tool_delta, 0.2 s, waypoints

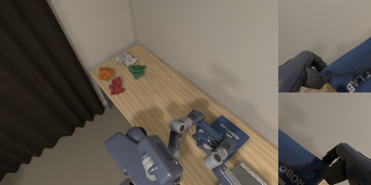R 379 1105 397, 33 91 26, 71 -42 57, 6, tips 13 34 124, 22 54 126, 4 56 125, -13 49 122, -27 50 109. L 255 1105 560, 35 91 24, -74 42 -52, 4, tips 18 -39 124, 21 -60 125, 4 -55 126, -13 -52 121, -27 -53 109. Base. Camera 1516, -11 80 60, 99 13 0

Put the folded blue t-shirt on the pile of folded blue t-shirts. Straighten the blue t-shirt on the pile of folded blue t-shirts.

R502501500500500500494t502510497i499494497m500496498r500501500l500500500 L498499501500500500496t498489496i500505498m501505497r500500500l500500500 B500500500
